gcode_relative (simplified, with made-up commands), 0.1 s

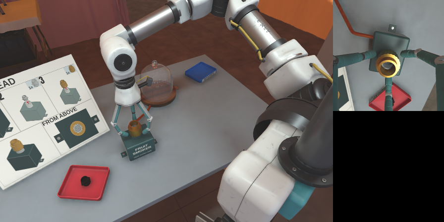R 442 43 122, 0 0 -100, -82 58 0, 58, tips 0 -35 199, 30 18 199, -31 18 199. Base. Camera 3 272 688, 53 -46 -71, -68 -73 -4

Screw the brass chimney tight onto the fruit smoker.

G91 G1 X0.2 Y-0.4 Z0.1 A-0.2 B-0.3 C11.9 S58.0
